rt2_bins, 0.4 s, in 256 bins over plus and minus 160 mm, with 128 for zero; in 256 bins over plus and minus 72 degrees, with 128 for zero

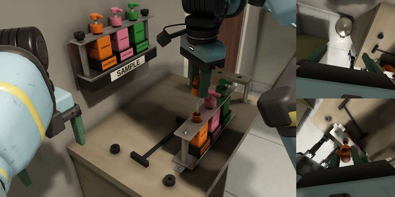R 390 -5 1005, 0 0 -100, 86 -51 0, 33. L 518 322 978, 0 0 -100, 0 -100 0, 110. Base. Camera 162 465 1309, 54 -65 -54, -79 -61 -6

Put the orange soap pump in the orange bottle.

0 128 128 101 128 128 128 194 128 128 128 128 128 128 0 128 128 128
